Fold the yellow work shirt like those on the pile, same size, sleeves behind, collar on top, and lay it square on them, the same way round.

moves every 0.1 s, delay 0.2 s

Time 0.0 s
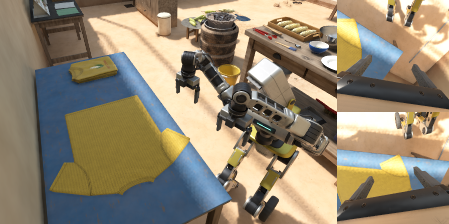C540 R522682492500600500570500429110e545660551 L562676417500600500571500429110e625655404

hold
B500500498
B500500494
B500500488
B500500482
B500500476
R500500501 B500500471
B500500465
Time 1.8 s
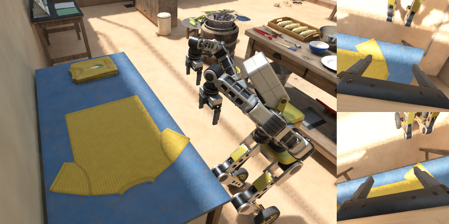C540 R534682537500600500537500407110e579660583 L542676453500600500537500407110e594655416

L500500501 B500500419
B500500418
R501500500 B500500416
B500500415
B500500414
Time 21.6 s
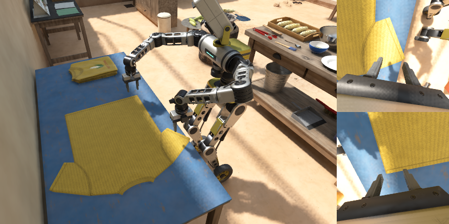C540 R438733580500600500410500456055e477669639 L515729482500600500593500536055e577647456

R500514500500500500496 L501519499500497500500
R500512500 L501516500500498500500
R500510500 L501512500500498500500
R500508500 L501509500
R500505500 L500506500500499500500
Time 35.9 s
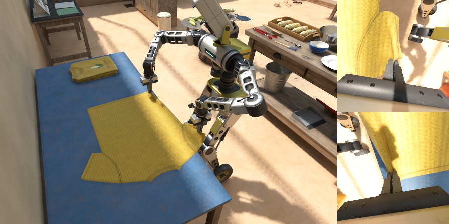C540 R465747593500600500410500456003e485674660 L544747494500600500590500544003e593662451

R516500508 L516500508501500498500
R516500508 L516500508
R515500507 L515500507501500498500e511506500
R514500507 L513500506501500498500
R512500506 L511500506501500498500
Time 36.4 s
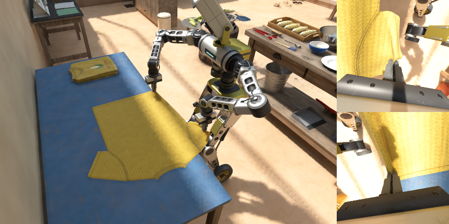C540 R473747596500600500410500456003e487673665 L551747498502600501590497544003e598663451

R509500505 L509500505501500498500
R506500503 L507500503
R503499501 L503498501500500498500
R501498501 L501496500
R499496500 L498492499
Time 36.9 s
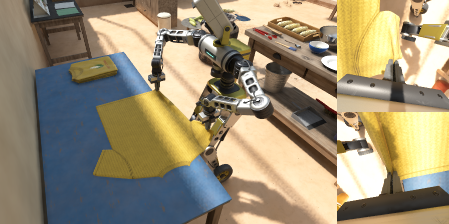C540 R478747599500600500410500456003e490673668 L557747501505600503590494544003e601664451

R499495499 L497487499
R499494499 L496483498
R498493499e499495500 L495481498
R498492500e499494500 L495480497
R498492499 L494480497
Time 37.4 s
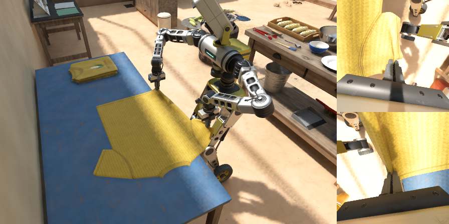C540 R478744599500600500410500456003e490672668 L556740500506600503590493544003e602663451

R498493499501500499500 L494482497
R497493499501500498500 L493483497
R497493499501500497500 L491484496
R497493498501500497500 L489485495
R496494498502500497500 L488485494
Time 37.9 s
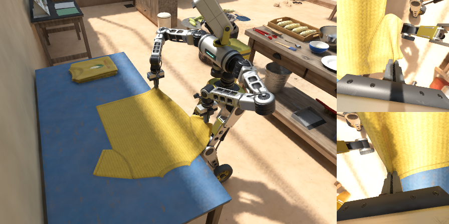C540 R477740599502600501410502456003e489670668 L552730498506600503590493544003e603660452

R496494498502500497500 L487485493
R495493497502500497500 L486486493
R495494497502500496500 L485487493
R495495498502500496500 L484488492
R495496498501500497500 L484489492
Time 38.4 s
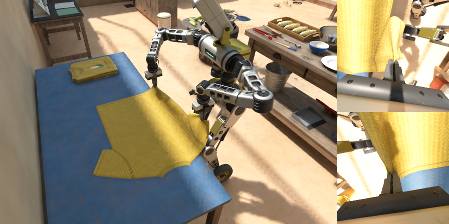C540 R475737597508600504410509456003e487669665 L545722495507600503590493544003e600657451

R495496497502500497500 L485491493e490491501
R495497497502500496500 L485492493501501499500e489491501
R494498498502500495500 L484492492e489495501
R494498498502500495500 L485493492501500499500
R494498497503500495500 L484494492501500499500
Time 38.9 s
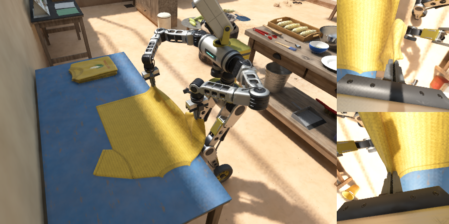C540 R472735596515599507411517457003e485669661 L537717491507600504590492543003e594653452

R494498497503500496500 L483494492501500498500
R494498497502500496500 L483495492
R494498497502500495500 L483495492500500499500
R495498497502500495500 L483496492500500499500
R494499497502500495500 L483497492501500498500
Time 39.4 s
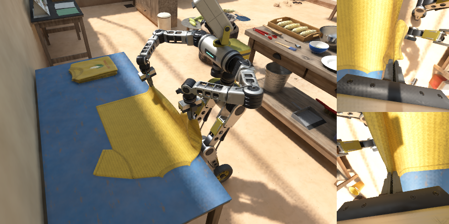C540 R468734594524597511413526457003e482669655 L528714487510599505590489543003e588652453

R494500498503500495500 L484498491
R494500497503500496500 L484499492501500499500
R495500497503500496500 L483501492501500499500
R495501498502500496500 L483502492500500499500
R495502498502500495500 L483503492500500499500
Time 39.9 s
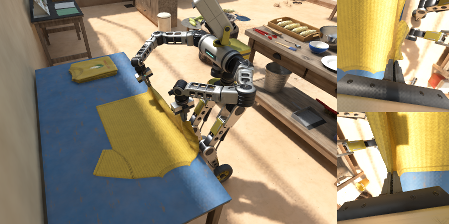C540 R466733593531594515416535459003e480670649 L520712483512599506589486543003e580651454

R495502497502500495500 L483504492500500499500
R495502497502500496500 L483506491501500498500
R494503498502500496500 L483507491e483500506
R494504498503500496500 L484508492500500499500
R495504497503500496500 L484509492500500499500
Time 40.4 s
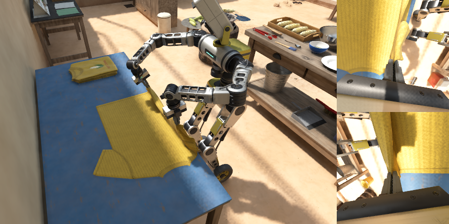C540 R463734592539590519419543460003e478671642 L510714478515599507589483543003e572652457

R495504497502500496500 L484511492501500499500
R496504498502500496500 L484510493501500499500
R497504498502500496500 L487509494
R497504499502500497500 L489508495500500499500
R497503499501500498500 L492506496
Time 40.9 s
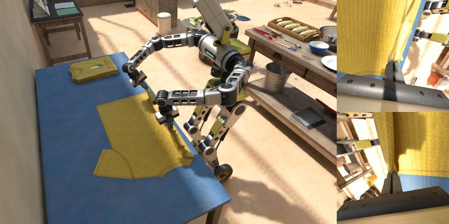C540 R460736590546586523423552463003e477673634 L501720474518598509588480543003e563654460

R498502499 L494504497
L497502498
hold
hold
hold
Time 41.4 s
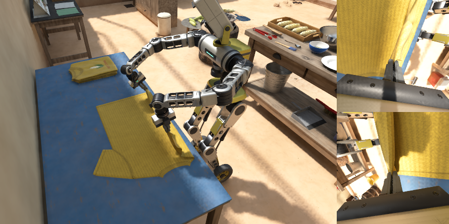C540 R459738590549584524424554463003e477674631 L498722472518598509588480543003e558656462

hold
hold
hold
hold
hold
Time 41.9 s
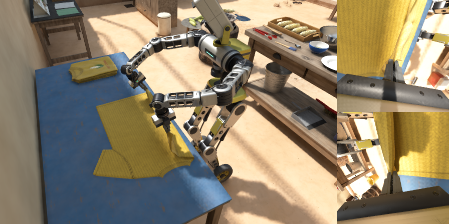C540 R459737590548584524424554463003e477674631 L498722472518598509588480543003e558656462

hold
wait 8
R501500501 L501500501 B501500500
R502500502 L502500501 B502500500
R503500502 L503500501 B503500500
R504500502 L504500502 B504500500
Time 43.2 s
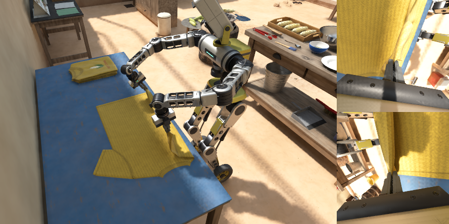C540 R459737590548584524424554463003e477674631 L498722472518598509588480543003e558656462

R505500502500500499500 L504500503 B505500500
R505500502 L505500502 B506500500
R506500503 L506500503 B507500500
R507500503 L507500503 B508500500
R508500504 L507500504 B509500500
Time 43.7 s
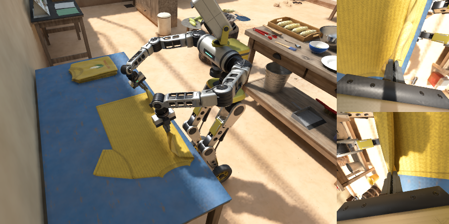C540 R459737590549584523425554463003e475674632 L498722472518598509588480543003e558656460

R508500504 L508500504 B509500501
R509500505 L509500504 B510500501
R510500505 L510500505 B511500500
R510500506 L510500505 B512500500
R511500506 L511500505 B512500500
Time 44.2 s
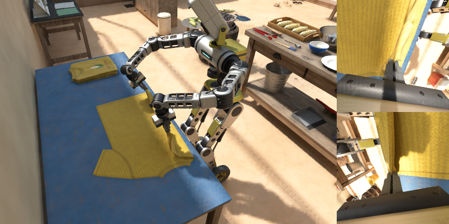C540 R459737590549584524425554463003e471674635 L498722472518598509588480543003e558655456

R512500506 L512500506 B513500500
R513500506 L512500506 B514500500
R513500506 L512500506501501499500 B514500501
R513500506 L513500506 B515500501
R513500507 L514500507 B515500500
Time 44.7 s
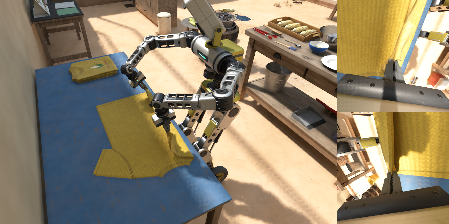C540 R459738590549584523424554463003e466674638 L497722472518598509588480543003e556655451

R514500507 L513500507e510496497 B516500500
R515500508e503497512 L513500508 B516500501
R515500507 L514499507 B517500501
R514500507 L515500507 B517500500
R515500508 L515500508 B517500500
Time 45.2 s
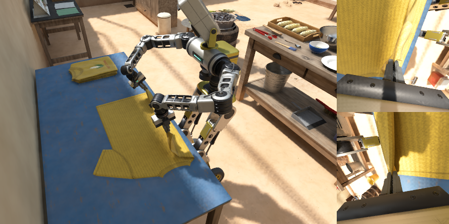C540 R459738590549584524425554463003e460674641 L497722472519598509588479542003e554654446

R515500509500501500500 L515500508 B517500500
R516500508 L515500507 B517500501
R515500507 L515500507 B518500501
R515500507 L515500507 B518500501
R515500508 L514500508 B517500500
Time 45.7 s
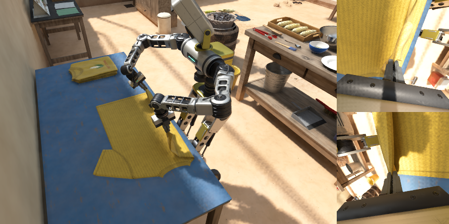C540 R459738590549584523424554463003e454673643 L497722472519598509588479542003e552655440

R516500509 L515500508 B517500500
R516500509 L515499508 B517500500
R515500507 L514500507 B517500501
R515500507 L514500507 B517500501
R515499508 L515500507 B517500500
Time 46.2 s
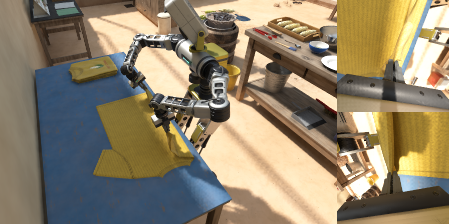C540 R459738590548584523424554463003e449673645 L497722472519598509588479543003e550655435

R514500508 L514500507 B516500500
R514500507 L513500507e509497499 B515500500
R514500506 L513500507500501500500 B515500501
R513500506 L513500507 B515500501
R512500507 L512500506 B514500500
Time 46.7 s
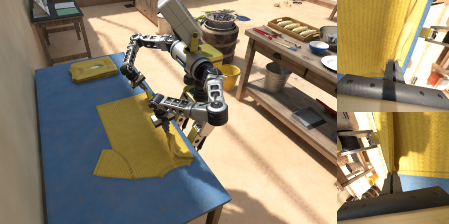C540 R458738590549584523424554463003e444673646 L497722472519598509588479543003e547655431

R512500506 L512500506 B514500500
R512500506 L512500506 B513500500
R511500505 L510500505 B512500501
R510500505 L510500505 B511500500
R509500505501501499500 L510499505 B511500500
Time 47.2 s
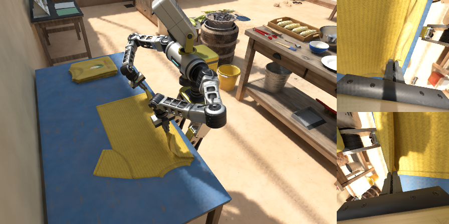C540 R458738590548584523424554463003e439672646 L496722472518598509588480542003e545656427

R509500505 L508500504 B510500500
R508500504500500500500 L507500504 B509500501
R508499504 L508500504 B508500500
R507499504 L507500503 B508500500
R506500503 L505500503 B507500500
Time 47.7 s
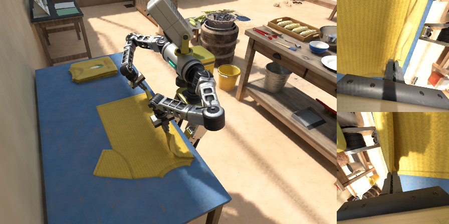C540 R458738590549584524424554464003e436672646 L496722472518598509588479542003e543657425

R504500502 L504500502 B506500500
R504500502 L504500502 B504500500
R504500502 L504500502 B503500500
B503500500
R501500501
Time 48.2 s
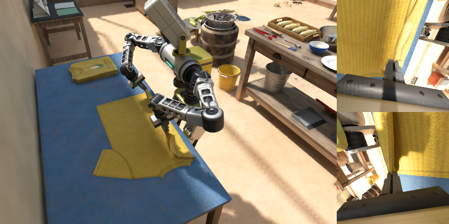C540 R458737590549584524424554463003e434672646 L496722472519598509588479542003e542657423

L500500500
R501500500
hold
L500500500
hold
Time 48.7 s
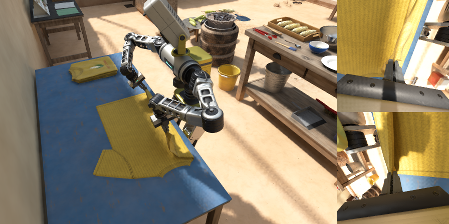C540 R458737590549584523424554464003e434672647 L496722472518598509588479542003e542657423

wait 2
R500501500 L498502499501500499500
L497504498501500498500
R499502499 L495507497502500496500
R499504499500500499500 L494509496502500495500
R499505499 L493511495503500494500
